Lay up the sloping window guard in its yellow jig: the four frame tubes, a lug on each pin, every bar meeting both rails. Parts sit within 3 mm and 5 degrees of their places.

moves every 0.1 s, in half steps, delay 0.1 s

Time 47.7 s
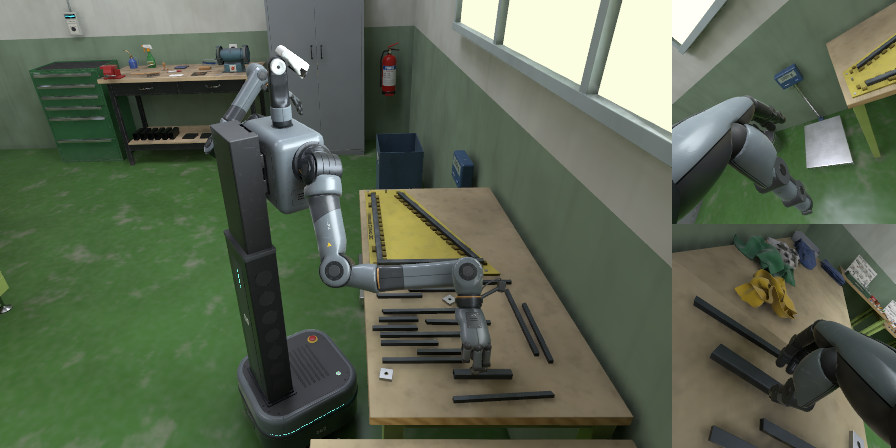C531 R576714438500600496496496400025t516526624i525568625m506568624r487540566e493684496 L441642731505600501406505465096t517513622i529394623m506393625r482393621e373657676

hold
hold
hold
R502508499498500499500
R502516499
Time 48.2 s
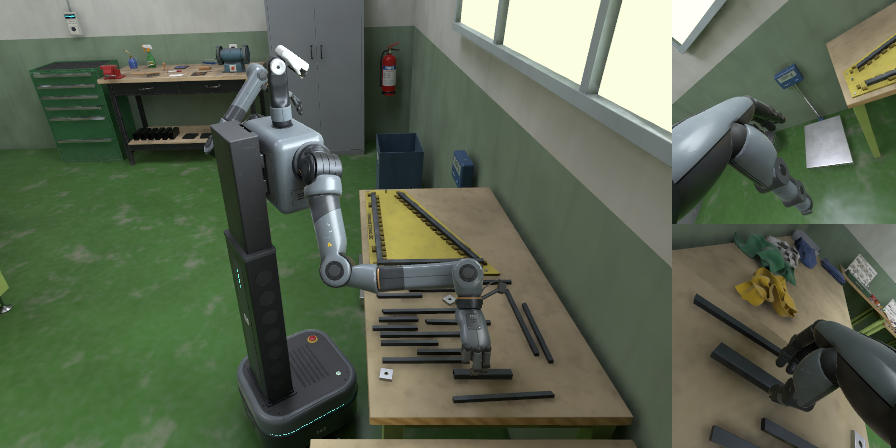C531 R576714438500600496496496400025t516526624i525568625m506568624r487540566e493684496 L441642731505600501406505465096t517513622i529394623m506393625r482393621e373657676

R502522501498500501500
R500522500
R500522500
R500518500
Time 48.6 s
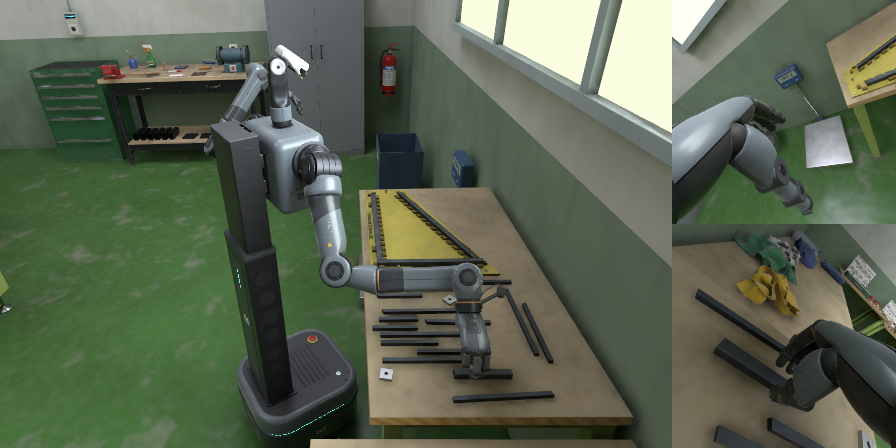C531 R576719438500600495495495400025t516526624i525568625m506568624r487540566e493685497 L441642731505600501406505465096t517513622i529394623m506393625r482393621e373657676

R500510500
hold
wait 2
R500502500t500506500i500496500m500495500
hold
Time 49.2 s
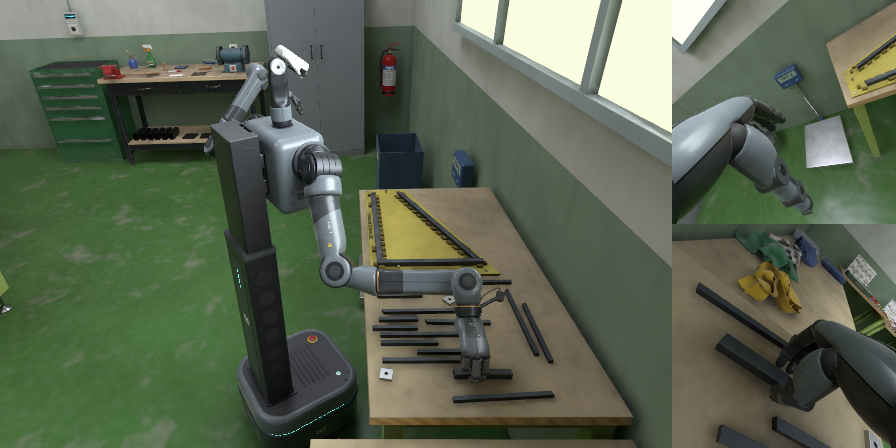C531 R576721438500600495495495400025t516526624i525568625m506568624r487540566e493685498 L441642731505600501406505465096t517513622i529394623m506393625r482393621e373657676

R500502500t500506500i500495500m500495500
R501500502t500501500i500495500
Rt501508498i500497499m500497499
Rt503523492i499491497m500490496r500500498
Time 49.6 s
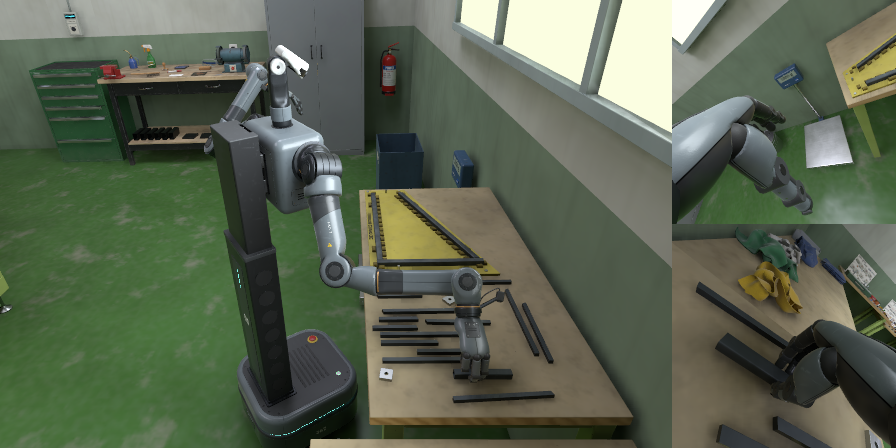C531 R576721438500600494495494400017t516530624i525563625m506564625r487540566e493685498 L441642731505600501406505465096t517513622i529394623m506393625r482393621e373657676

Rt505535484i499485494m500484492r500500497
Rt505537482i499482493m500482491r500500497
R499496498i498481492m500481491r500500497
R499490498r500500497
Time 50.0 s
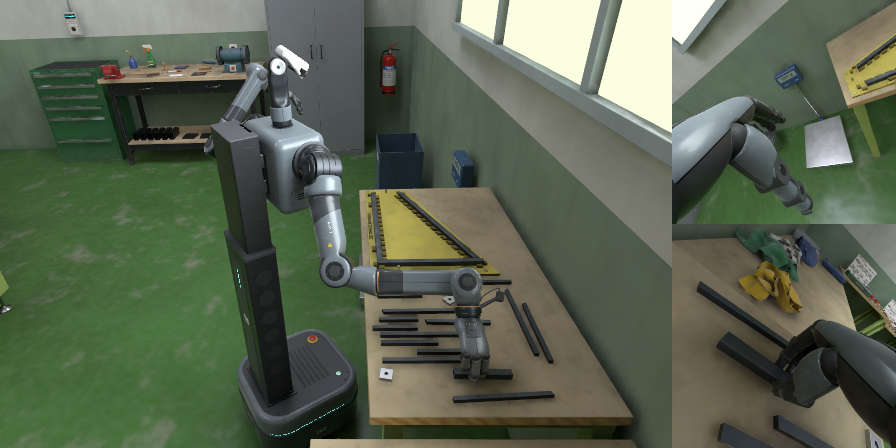C531 R576721438500600495496495400013t516533623i525563625m506563624r487541563e493685498 L441642731505600501406505465096t517513622i529394623m506393625r482393621e373657676

R500478500r500500497
R500468500r500500497
R500466500
R500470500r500501497e501492489
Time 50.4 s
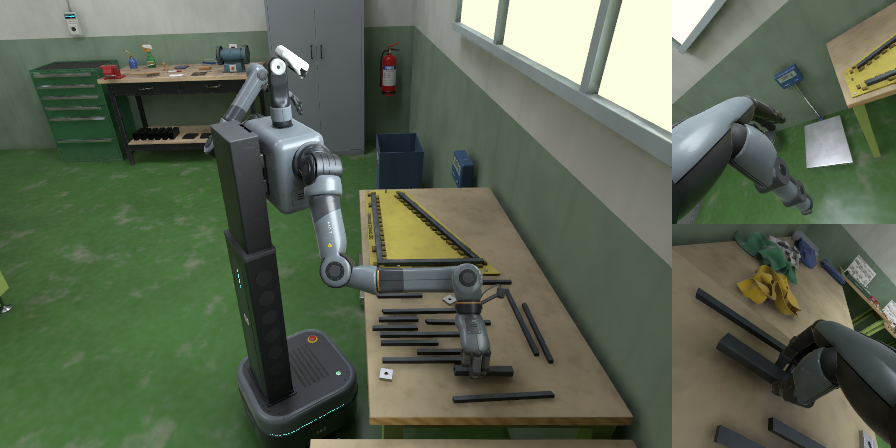C531 R577717438500600495496495400013t516533623i525563624m506563624r487541560e493684497 L441641731505600501406505465096t517513622i529394623m506393625r482393621e373657676

R500480500
hold
Rr500501499
R500500500
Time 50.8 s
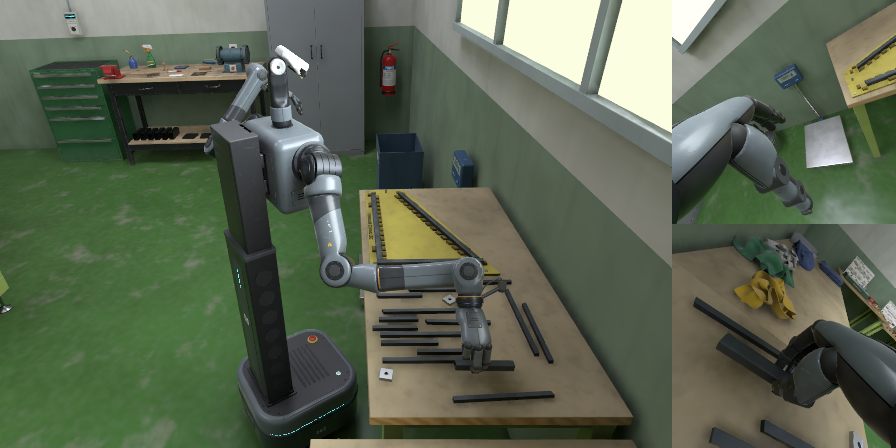C531 R576713438500600495495495400013t516533623i525563624m506563624r487542557e493683496 L441641731505600501406505465096t517513622i529394623m506393625r482393621e373657676

hold
hold
R501500502
hold
R501500502
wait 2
R500492506500498500500
R500486516500496500500
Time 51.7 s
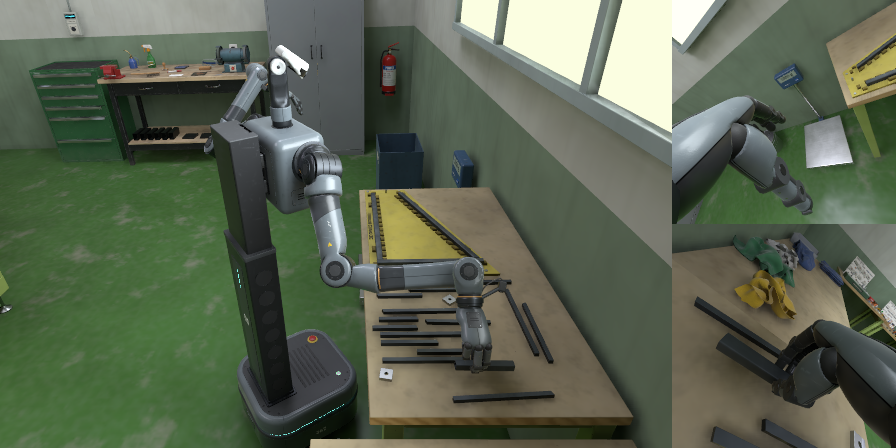C531 R577713439500600495496495400013t516533623i525563624m506563624r486542556e493684496 L441641731505600501406505465096t517513622i529394623m506393625r482393621e373657676

R502480539500488500500
R504478563500478500500
R505482588500468500500
R503490607500462500500e456512512
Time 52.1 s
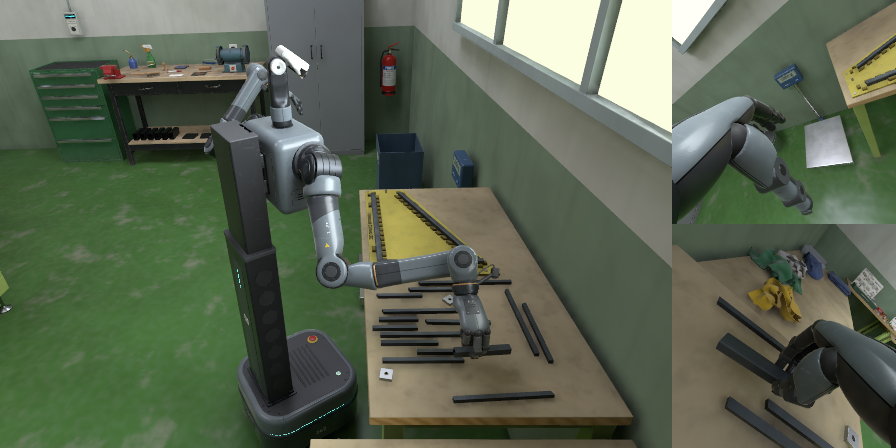C531 R577709452501600494511494401013t516533623i525563624m506563624r486542556e488686498 L441641731505600501406505465096t517513622i529394623m506393625r482393621e373657676

R503496615500458500500e454510512
R502498615500458500500e460508513
R502498615502458499500e466506511
R502500615502458499500e472504510
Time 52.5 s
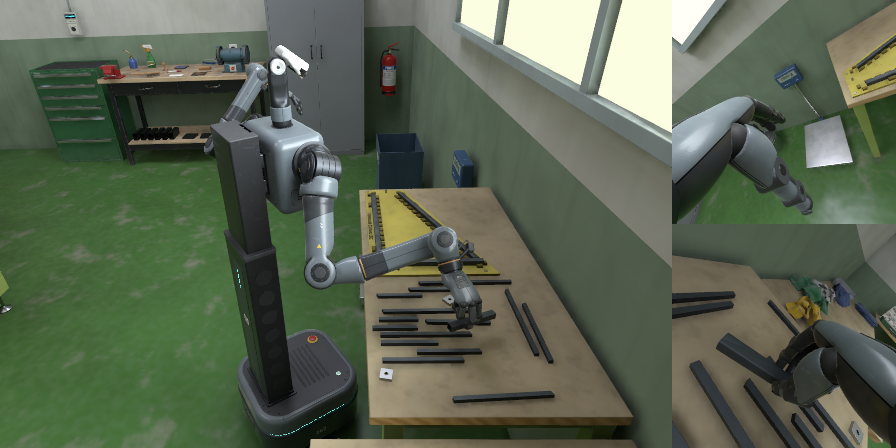C531 R578709477503600494542493409013t516533623i525563624m506563624r486542556e479688500 L441642731505600501407505465096t517513622i529394623m506393625r482393621e373657676

R502500615502458501500e477502508
R500500616501458502500e483500505
R500500618500458500500e488500503
R500500616502458499500e494500502 L500500500
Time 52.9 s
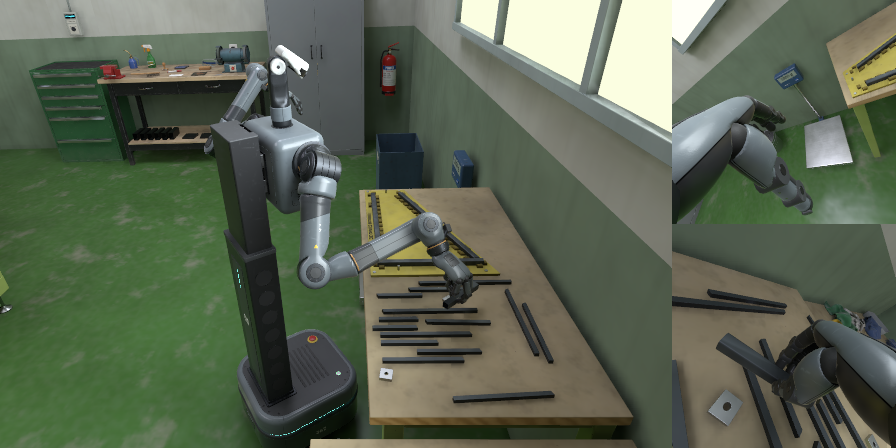C531 R578709502504600495568493427013t516533623i525563624m506563624r486542556e475688502 L441642731505600501406505465096t517513622i529394623m506393625r482393621e373657676

R498498616502458501500
R496498617502458501500
R496500617502458499500e512500499
R495500615500458500500e520500497
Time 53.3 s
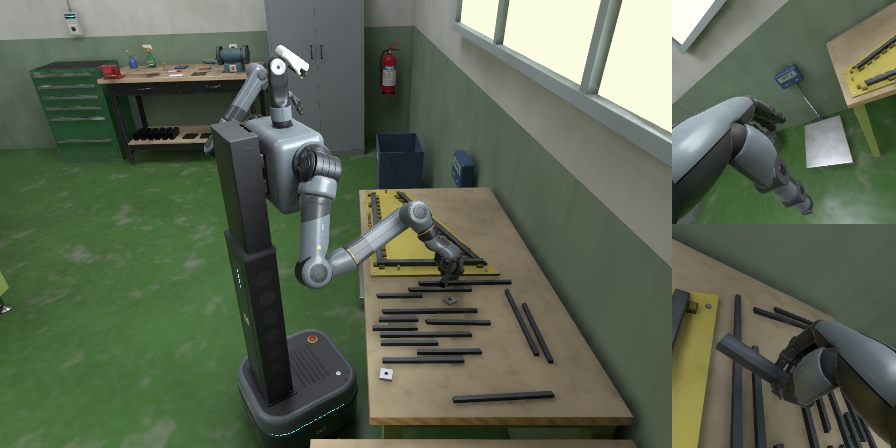C531 R577709528505600496587494451013t516533623i525563624m506563624r486542556e476688502 L441642731505600501406505465096t517513622i529394623m506393625r482393621e373657676

R495498615500458500500e529502501
R496498617502458501500e535506505
R494500617502458501500e539508508
R491500614502458501500
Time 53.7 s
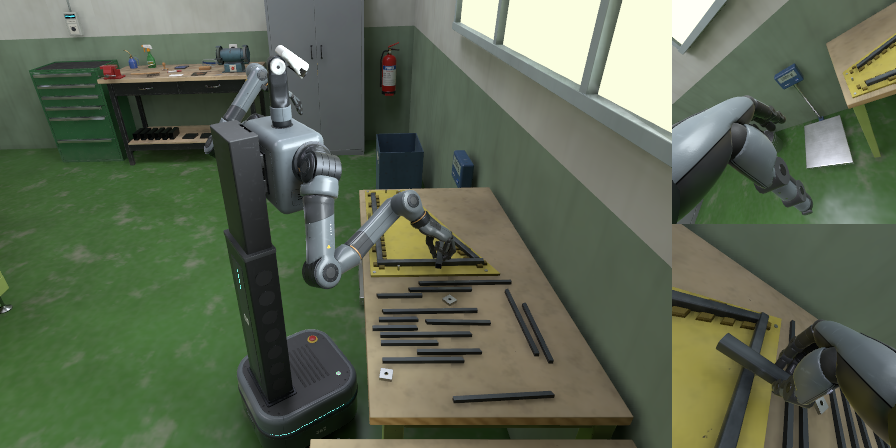C531 R576709553505600498598494481013t516533623i525563624m506563624r486542556e484689503 L441642731505600501406505465096t517513622i529394623m506393625r482393621e373657676

R491500614502458499500
R491498614500458500500
R489498615501456502500
R489500615502458501500t507535483
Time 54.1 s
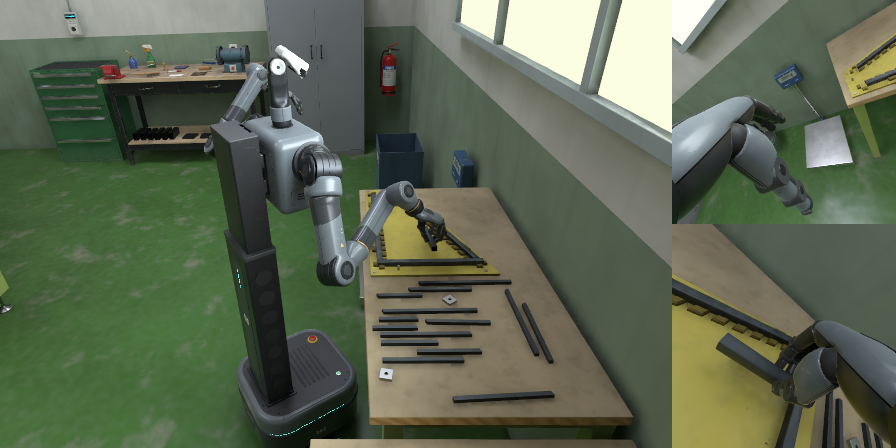C531 R573708578505600499599495513013t516533623i525563624m506563624r486542556e494691508 L441641731505600501407505465096t517513622i529394623m506393625r482393621e373657676

R487500617502458501500e557506537
R487498615501458502500e560502540
R486498613500458500500e558502547
R485500616502458499500
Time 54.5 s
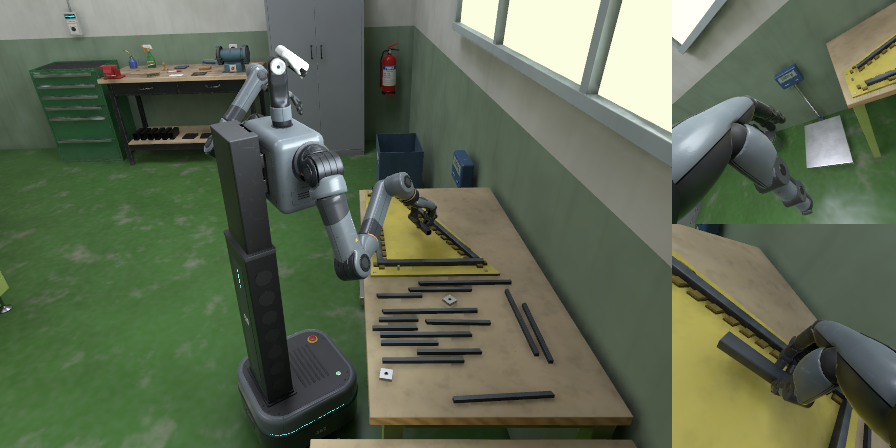C531 R570708603504600500590496543013t517533623i525563624m506563624r486542556e507692518 L441641731505600501406505465096t517513622i529394623m506393625r482393621e373657676

R483500616502458501500
R483498616502458501500
R483498614502458501500
R483498614502458501500
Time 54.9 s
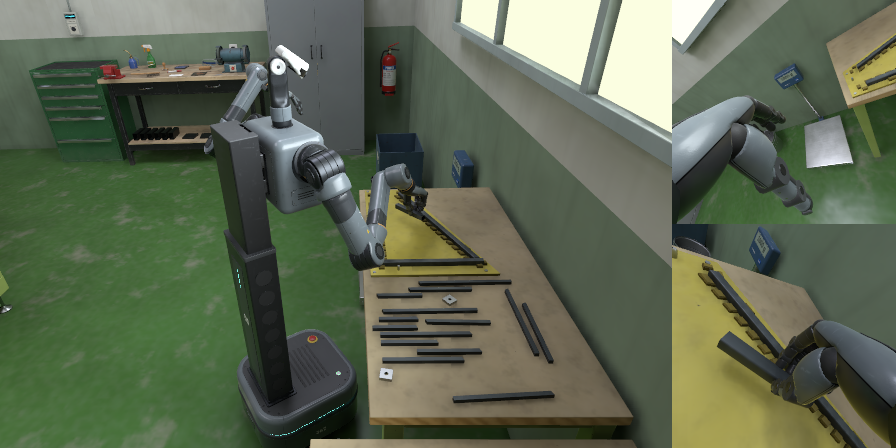C531 R566708628503600502573496569013t517533623i525563624m506563624r486542556e517692531 L441642731505600501407505465096t517513622i529394623m506393625r482393621e373657676

R481498615501458502500
R479500615501458502500
R479498615502458501500
R479498615502458501500
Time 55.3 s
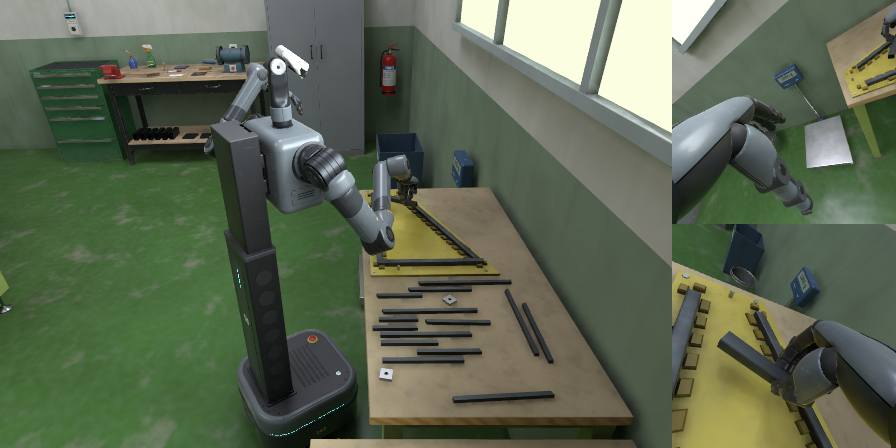C531 R561709653501600502548497588013t517533623i525563624m506563624r486542556e527687548 L441642731505600501406505465096t517513622i529394623m506393625r482393621e373657676

R479498615502458501500
R476498614502458501500e531454585
R475500608502460501500e541436578
R478502597502464501500e545424569
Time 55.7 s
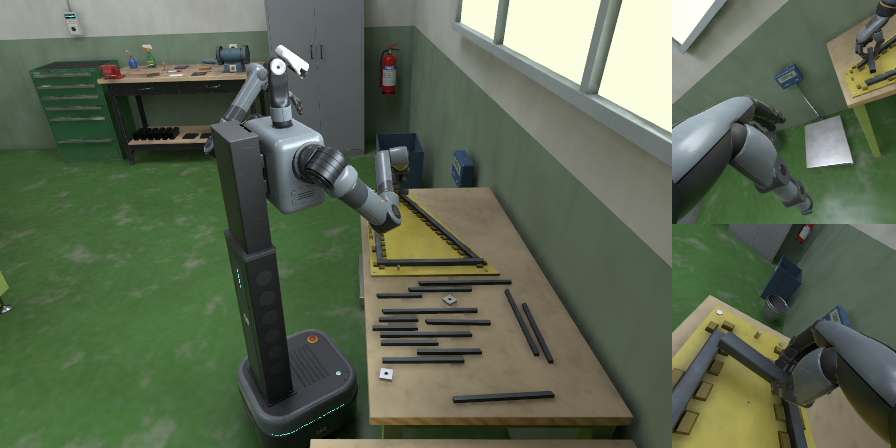C531 R556709678500600502518498598013t517533623i525563624m506562624r486542556e534677567 L441642731505600501407505465096t517513622i529394623m506393625r482393621e373657676

R488504571502474501500e535434553
R493504545502484501500e520454536
R497504521t504536483i498480492e509478518
R502502508
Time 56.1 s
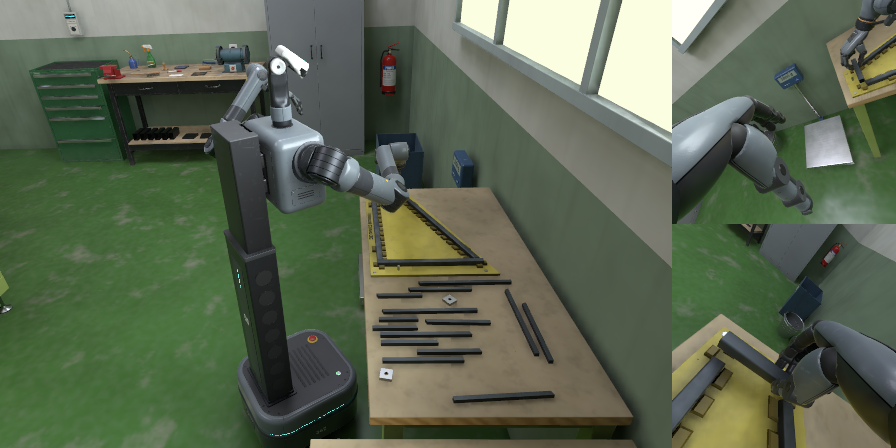C531 R553710689499600503504497600013t517533623i525563624m506562624r486542556e539667575 L441642731505600501407505465096t517513622i529394623m506393625r482393621e373657676

R502502499
hold
hold
R501498502
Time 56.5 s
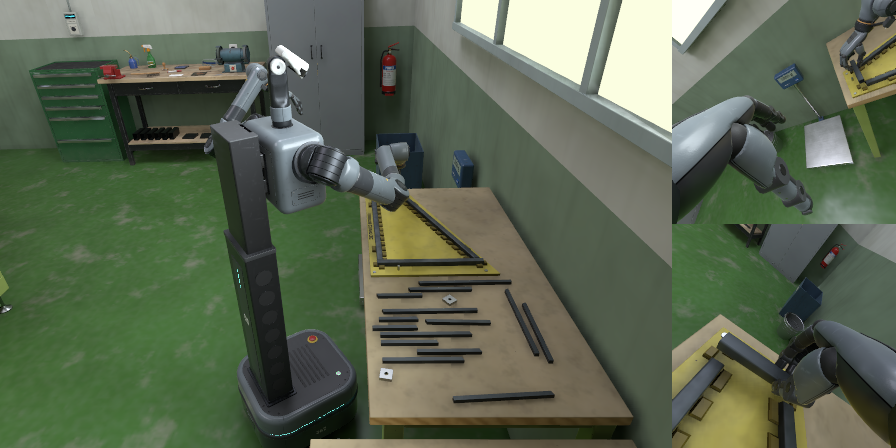C531 R553711689499600503504497600013t516533623i525563624m506563624r486542556e539666576 L441642731505600501406505465096t517513622i529394623m506393625r482393621e373657676

hold
R500500500500498500500
R502510499
R502520499500498500500
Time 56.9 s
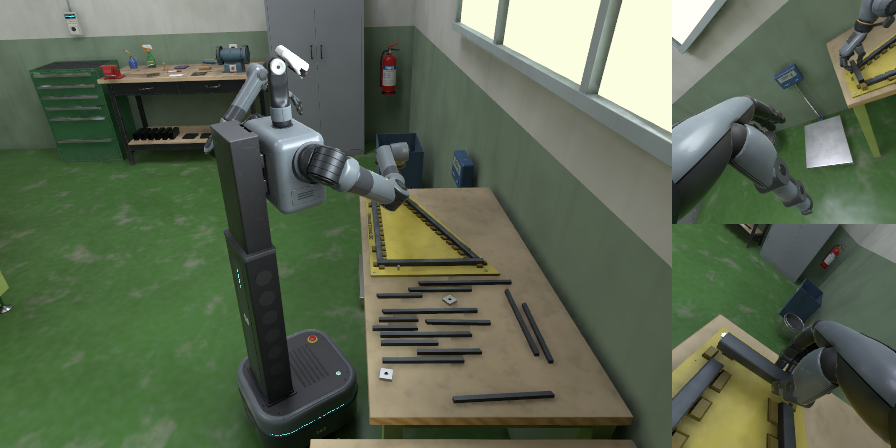C531 R554711690499600503503497600013t516533623i525563624m506563624r486542556e539666576 L441642731505600501406505465096t517513622i529394623m506393625r482393621e373657676

R500520500
R500514500
R499512498
R499510496
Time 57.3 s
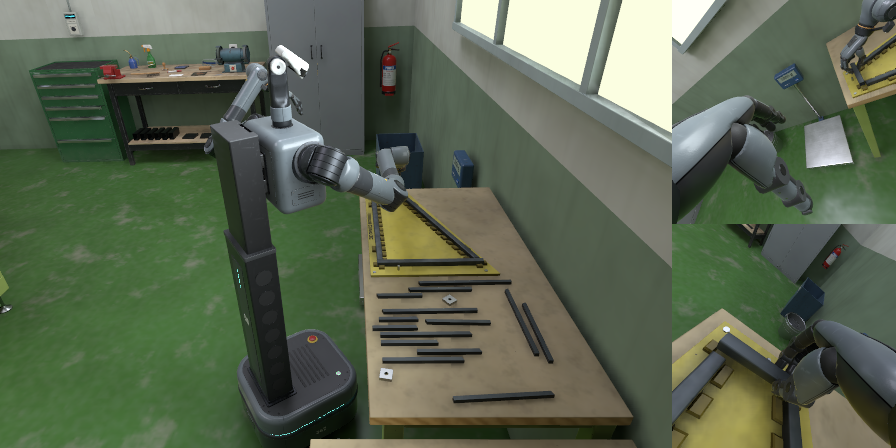C531 R554715690499600503503497600013t516533623i525563624m506563624r486542556e538667576 L441642731505600501406505465096t517513622i529394623m506393625r482393621e373657676

R499510496
R499512496
R499512498
R500508500
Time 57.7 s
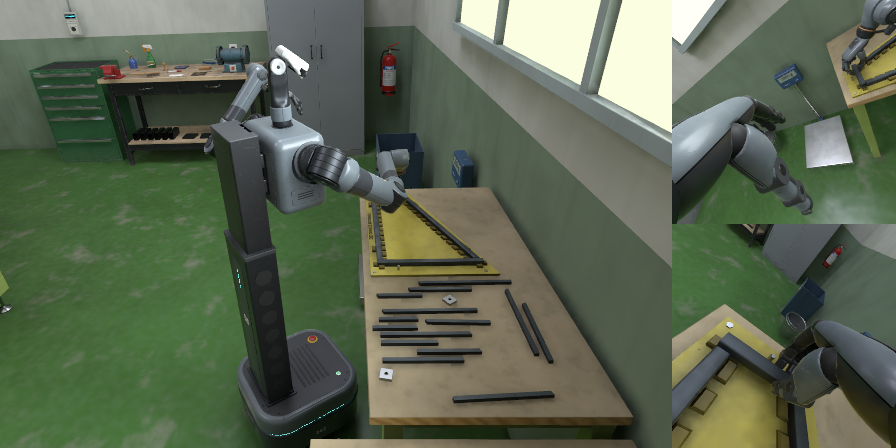C531 R554718689499600503503497600013t516533623i525563624m506563624r486542556e538668576 L441642731505600501406505465096t517513622i529394623m506393625r482393621e373657676

hold
hold
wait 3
R501500498
hold
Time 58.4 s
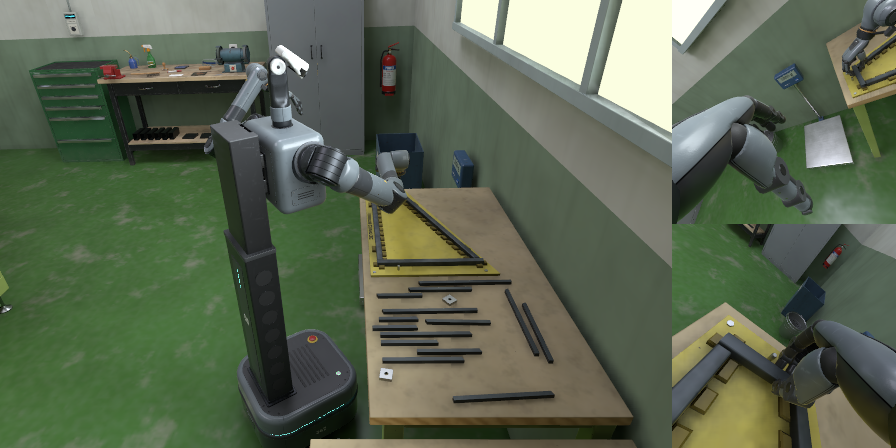C531 R554718689499600503503497600013t516533623i525563624m506563624r486542556e537668576 L441642731505600501406505465096t517513622i529394623m506393625r482393621e373657676

hold
R500498500
R502498499
Rt504528489i499485495m500486494
R501500498t501510497i500495498m500495498
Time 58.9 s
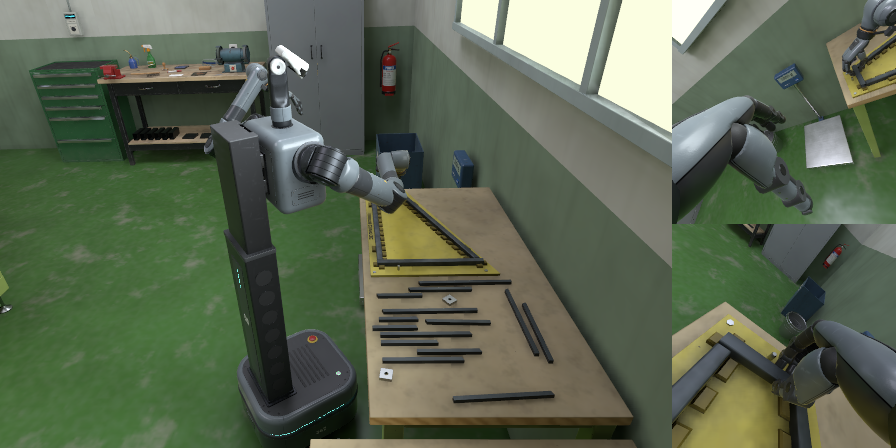C531 R554718689499600503503497600014t516533623i525563624m506563624r486542556e537668576 L441642731505600501407505465096t517513622i529394623m506393625r482393621e373657676

Rt500499500i500501500m500501500
Rt500499500i500501500m500501500
R500496500t500499500i500501500m500501500
R500484500t500499500i500502500m500502500
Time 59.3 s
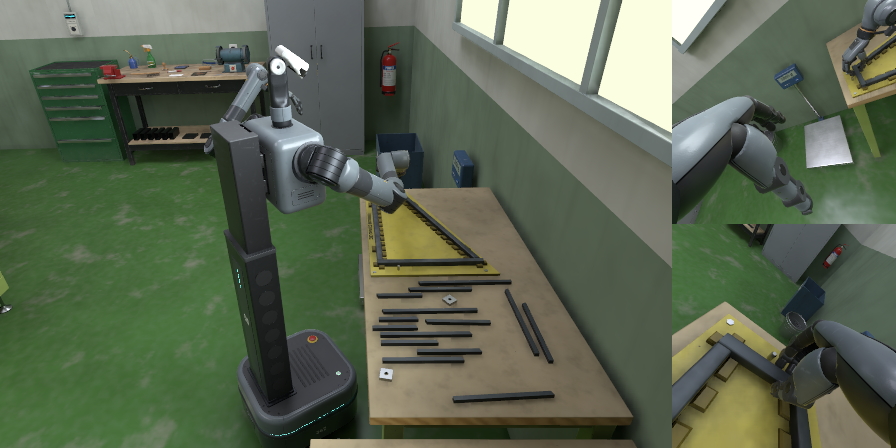C531 R554718689499600503503497600018t516530624i525565625m506565625r486542556e538668576 L441642731505600501407505465096t517513622i529394623m506393625r482393621e373657676

R501472498t500494500i501506500m500505500r500499502
R503462489500502500500t500488500i501511500m500511500r500499505
R508458477500504500500r500499505
R522466451500510500500i500504500m500505500r500499506
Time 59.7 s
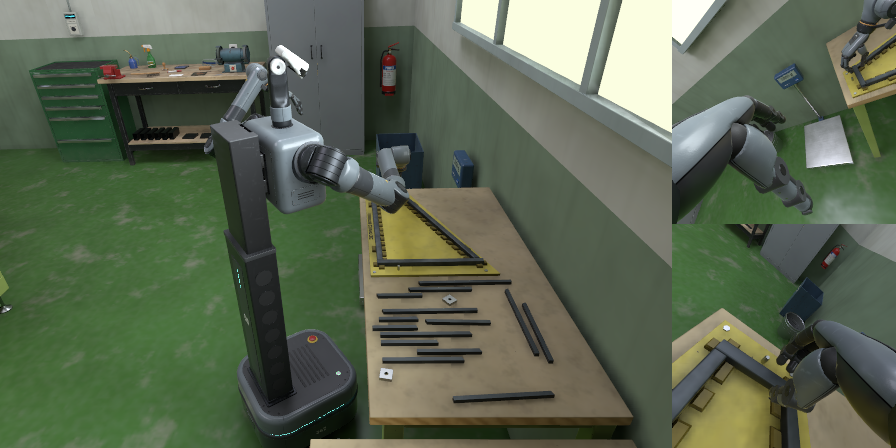C531 R555711686499600503504497600038t516520624i526575625m506575625r487541561e540667573 L441642731505600501406505465096t517513622i529394623m506393625r482393621e373657676

R534482425498518501500r500499505
R546494401498522501500r500499504
R553498389501524502500 L499498498
R554502382501526502500t501500500r500500501
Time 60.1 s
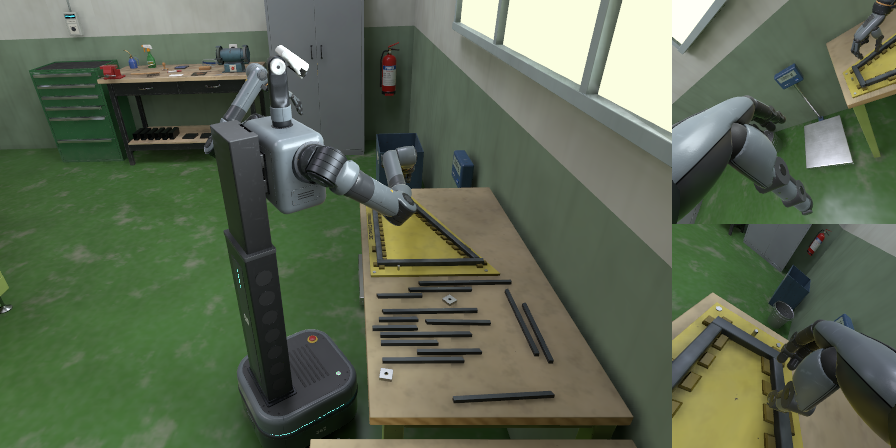C531 R564708667499600504520496598041t516518624i526575625m506576625r487540566e543672554 L441642731505600501406505465096t517513622i529394623m506393625r482393621e373657676

R554502382498528501500e502506396
R555502380496528501500e496500398
R558500381498526501500
R557502379498526501500
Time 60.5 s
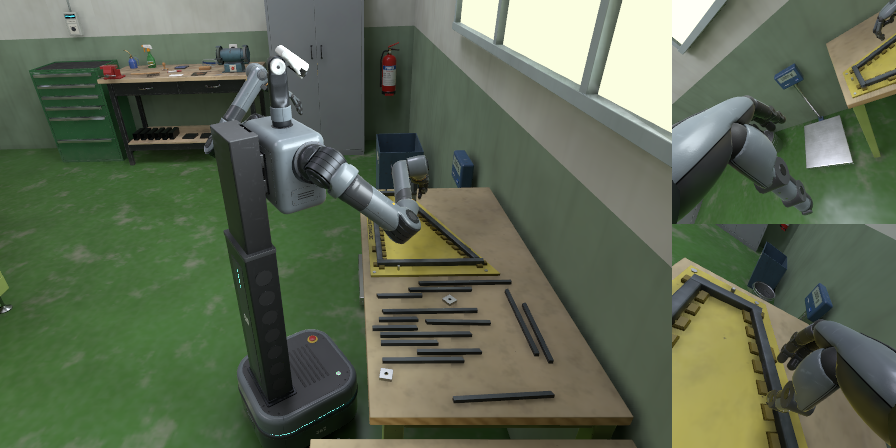C531 R577708641500600503539497592041t517518624i526575625m506576625r487540566e542673532 L441641731505600501406505465096t517513622i529394623m506393625r482393621e373657676

R555502380498526501500
R555502380498528501500
R556502382498528501500
R554500384498526499500
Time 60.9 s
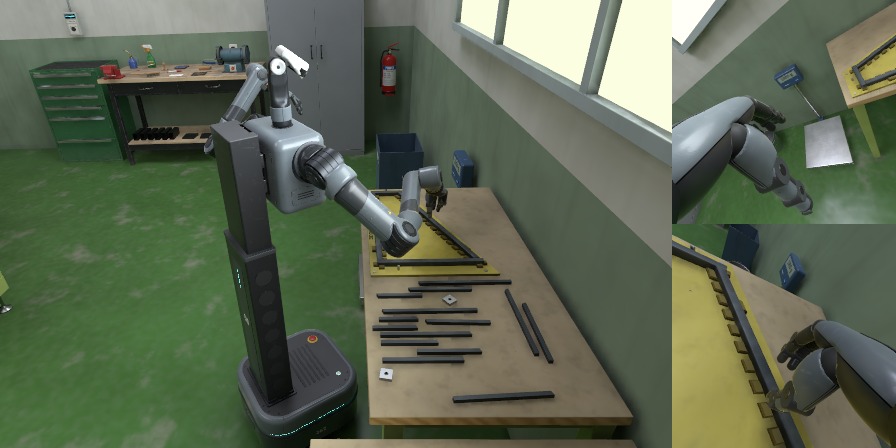C531 R589708615500600503557497582041t517518624i526575625m506576625r487540566e536671513 L440641731505600501406505465096t517513622i529394623m506393625r482393621e373657676

R556500382498526499500
R555502380498528501500
R554502382498528501500
R551502387498526501500 L502500499
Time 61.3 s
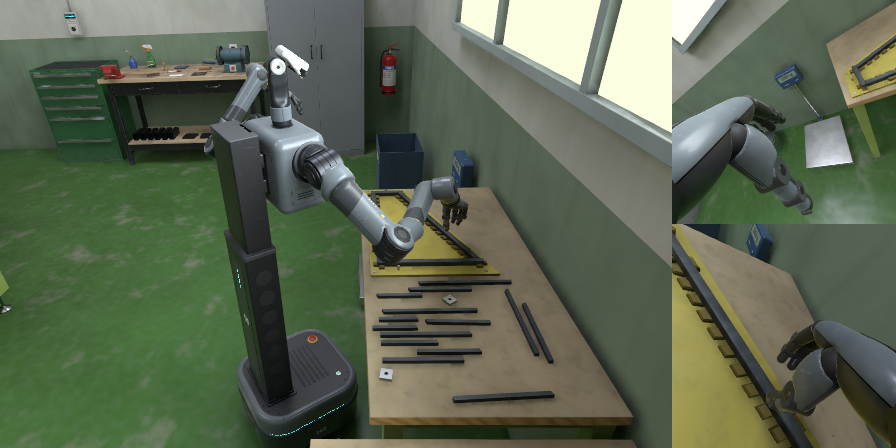C531 R601708589501600502573498569041t517518624i526575625m506576625r487540566e530665498 L440641731505600501406505465096t517513622i529394623m506393625r482393621e373657676

R548502398499522498500
R536504424499516498500
R523504455498510501500 L498500501
R513504478498506501500
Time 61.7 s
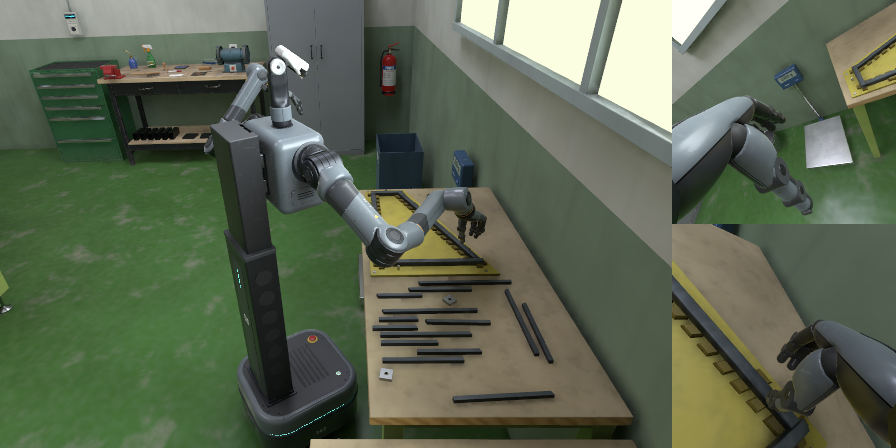C531 R609709572502600501581498559041t517518624i526575625m506576625r487540566e526662492 L441641731505600501406505465096t517513622i529394623m506393625r482393621e373657676

R504502493
hold
hold
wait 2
L502500499
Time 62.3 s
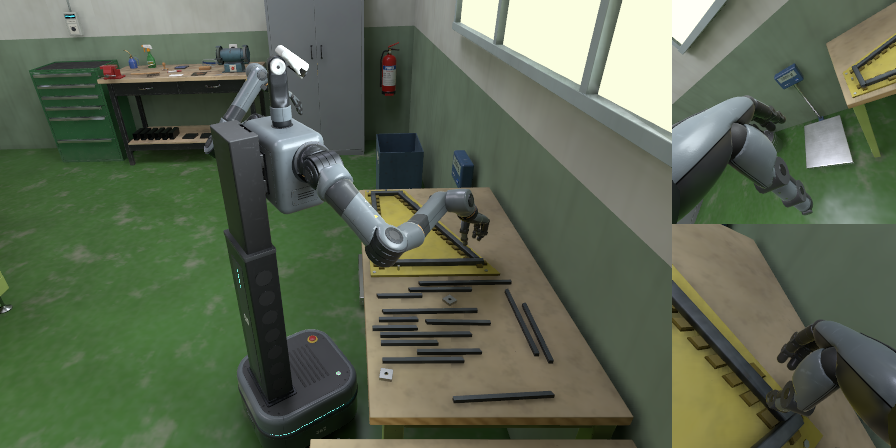C531 R609709571502600501581498558041t517518624i526575625m506576625r487540566e525662492 L440642731505600501407505465096t517513622i529394623m506393625r482393621e373657676

R499500502
hold
hold
hold
L498500501 B499500496
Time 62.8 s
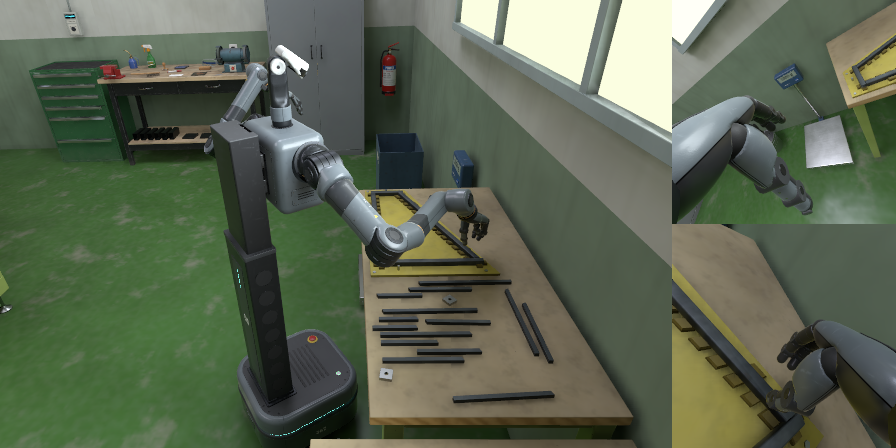C531 R609709571502600501581498558041t517518624i526575625m506576625r487540566e525662492 L441642731505600501406505465096t517513622i529394623m506393625r482393621e373657676

B494500484
B488500468
R497500495 L499496496 B482501456
L498496494 B477501448
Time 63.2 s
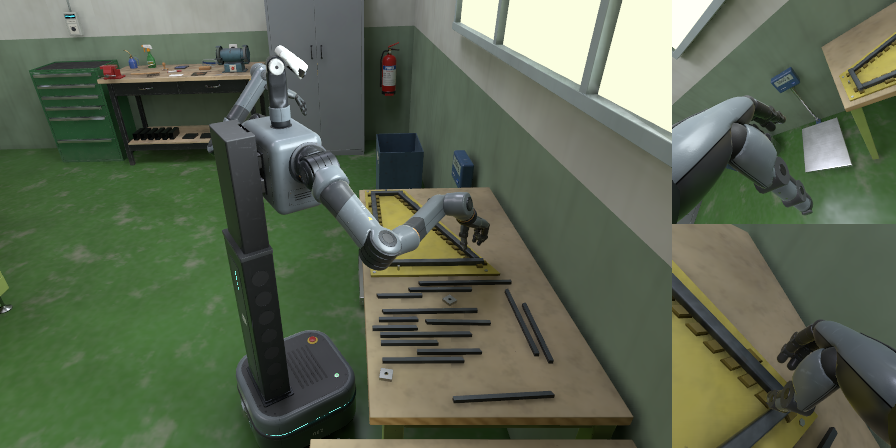C531 R606710561502600501584498554041t517518624i526575625m506576625r487540566e518662486 L447642730505600501405505470096t517513622i529394623m506393625r482393621e376657678

R497498495 L499498496 B473501442
B473501441
B473501438
B475501442
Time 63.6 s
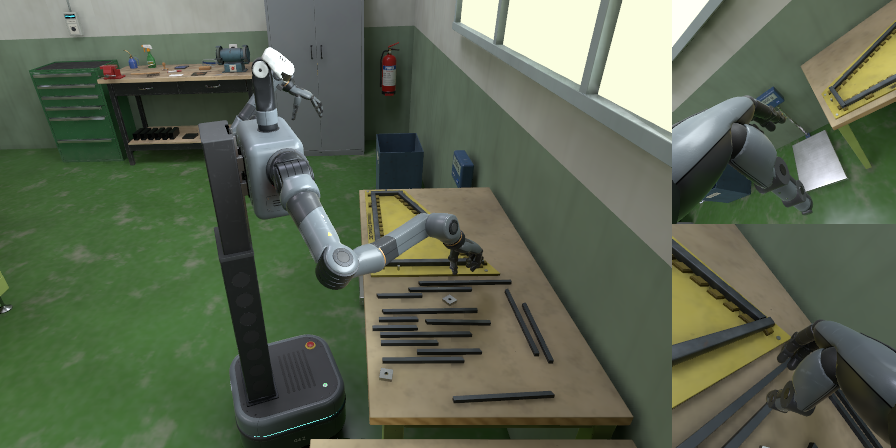C531 R586709520502600501594498534041t517518624i526575625m506576625r487540566e480662465 L467641719505600500401505491096t517513622i529394623m506393625r482393621e389657686

L502500499 B478500450
B483500462
B489500475
R503500505 L501502504 B496500488
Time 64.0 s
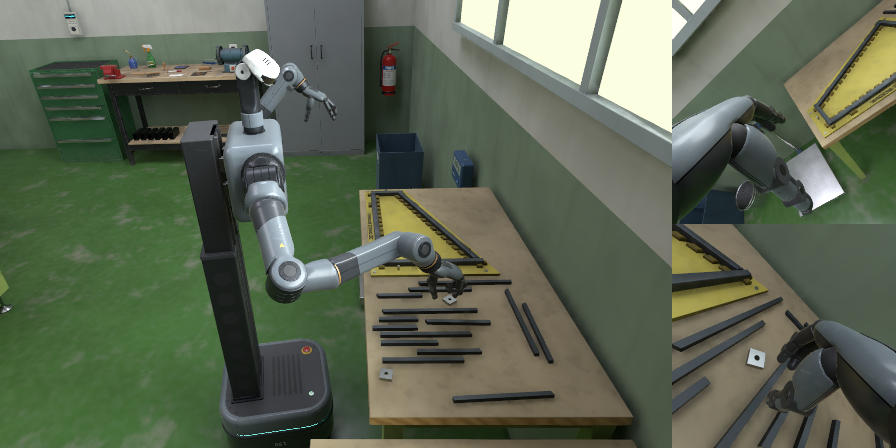C531 R567709496502600500598498520041t517518624i526575625m506576625r487540566e458662458 L479641710505600499400505506096t517513622i529394623m506393625r482393621e395657688

R506502507 L501502504 B500500490
B501500478
R501502498 B501500458
R496500493 L501498496 B500500443
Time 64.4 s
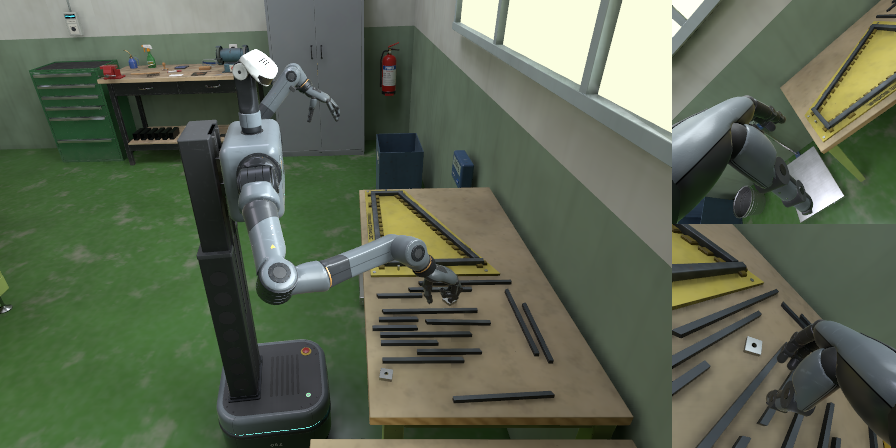C531 R564710491502600500599498516041t517518624i526575625m506576625r487540566e452662456 L484642708505600499401505510096t517513622i529394623m506393625r482393621e402657689

R496500493 B500500434
B500500430
R500500500500502500500 L502500499 B501500430
B501500432
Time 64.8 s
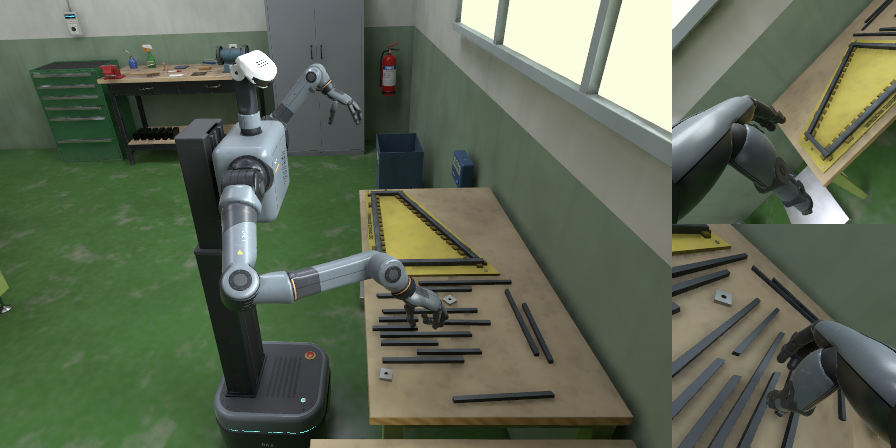C531 R544710463502600500600498496041t517518624i526575625m506576625r487540566e426662451 L509641692505600498405505530096t517513622i529394623m506393625r482393621e426657690

B501500439
B500500450
R500498500 L496500501 B500500464
R501498502 B501500480
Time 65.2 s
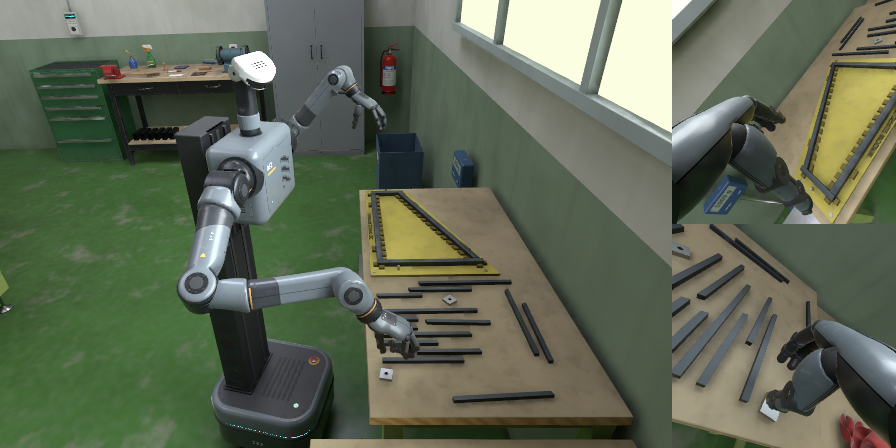C531 R523710442502600499598498478041t517518624i526575625m506576625r487540566e407662452 L529641674504600497411505546096t517513622i529394623m506393625r482393621e444657688

R503498503 L499500504
R505500505500498500500 L502500506
hold
hold
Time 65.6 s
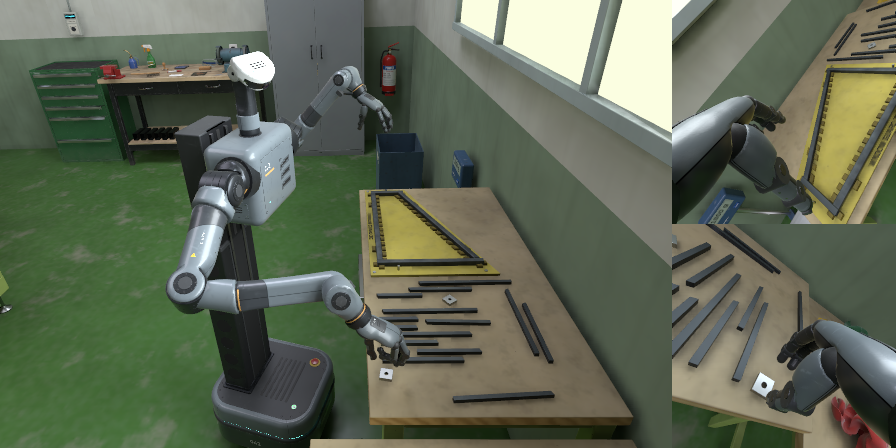C531 R521710441502600499597498477041t517518624i526575625m506576625r487540566e406662452 L531641672504600497412505548096t517513622i529394623m506393625r482393621e445657687

hold
L498500499
hold
hold
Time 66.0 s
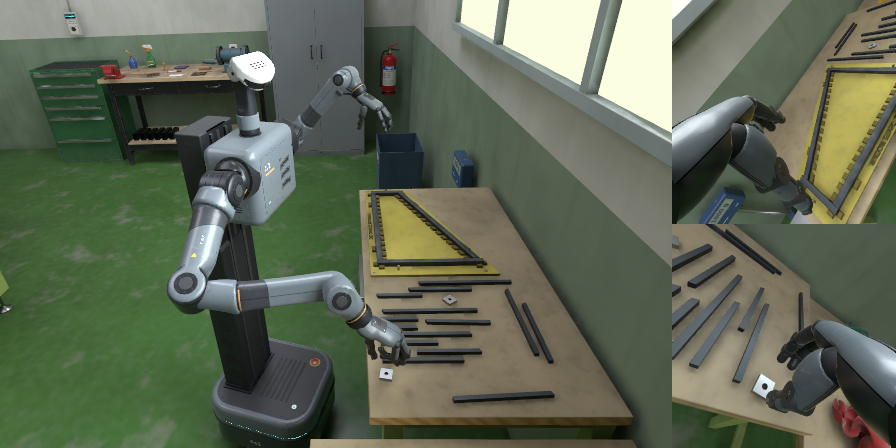C531 R521710441502600500597498477041t517518624i526575625m506576625r487540566e407662452 L530641672504600497412505547096t517513622i529394623m506393625r482393621e445657687

hold
hold
R500510500
R501522498
R501532498
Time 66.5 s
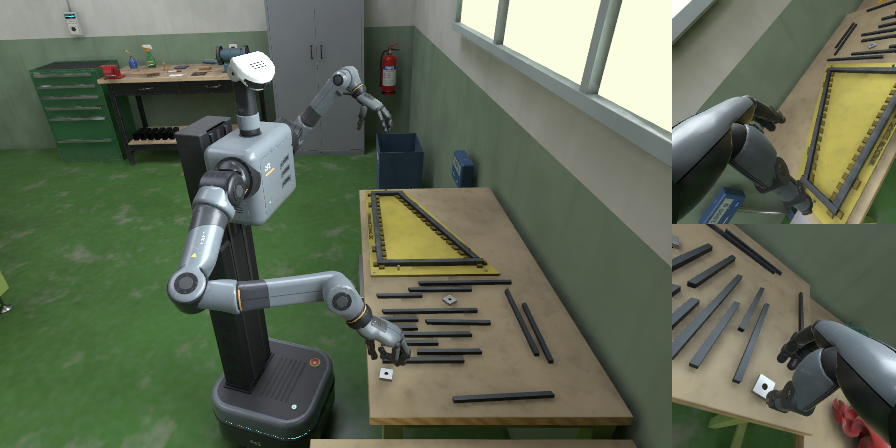C531 R521711441502600500597498477041t517518624i526575625m506576625r487540566e407663452 L530641672504600497412505547096t517513622i529394623m506393625r482393621e445657687

R501536498
R500538500
R500536500
R498532501
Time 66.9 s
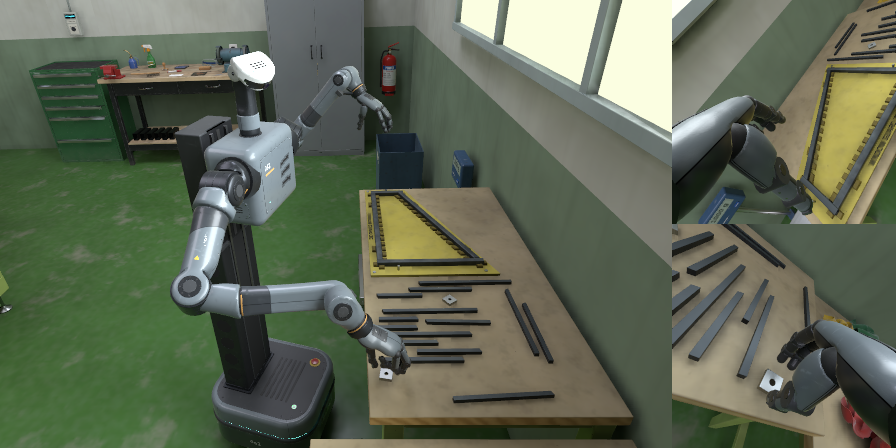C531 R522718440502600500597498477041t517518624i526575625m506576625r487540566e407665453 L530641672504600497412505547096t517513622i529394623m506393625r482393621e445657687

R500524500
R500514500
hold
hold
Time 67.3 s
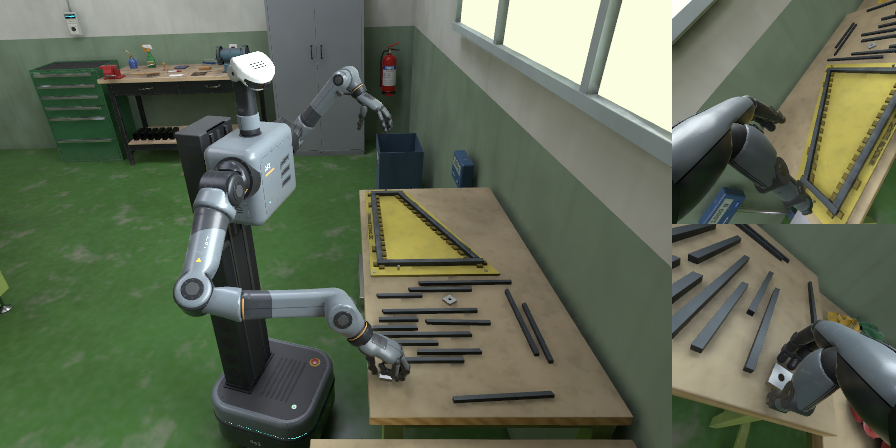C531 R522723440502600500597498477041t517518624i526575625m506576625r487540566e408667455 L530641672504600497412505547096t517513622i529394623m506393625r482393621e445657687

R500504500t500505500i500495500m500494500
hold
R500506500t500506500i500495500m500494500
Rt500506500i500495500m500494500
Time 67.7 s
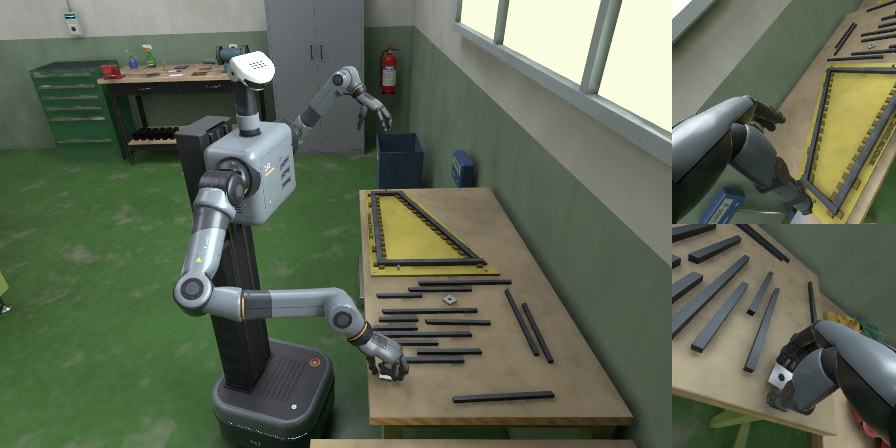C531 R521723441502600499597498477034t517520624i526570625m506570625r487540566e408667455 L530641673504600497412505547096t517513622i529394623m506393625r482393621e445657687

Rt500506500i500495500m500494500
Rt500507499i500495500m500494499
Rt500504499i500499500m500498499
R499506498t501508499i500499500m500498499
Rt501512498i500497499m500496499r500500498
Rt501515497i500495498m500495498r500500497
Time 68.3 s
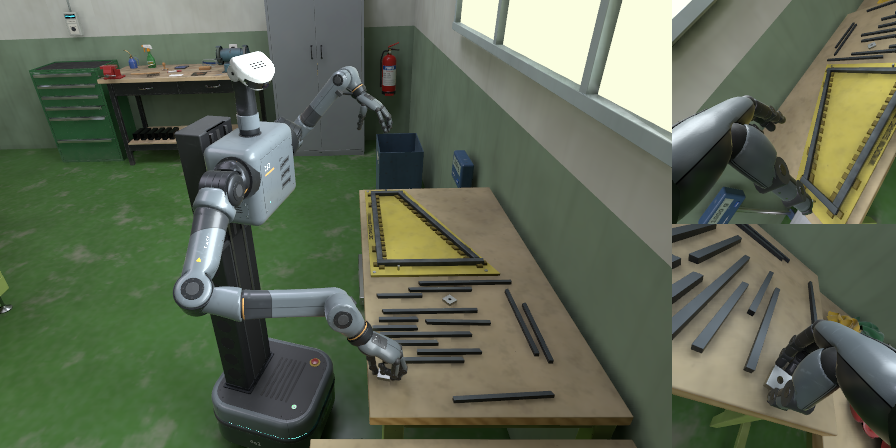C531 R521723441502600500597498477029t517521624i525567625m506566625r487540566e408667455 L530641673504600497412505547096t517513622i529394623m506393625r482393621e445657687

Rt501514497r500500497
Rt501514497m500494498r500500497
R500500500r500500497
R500494500r500500497
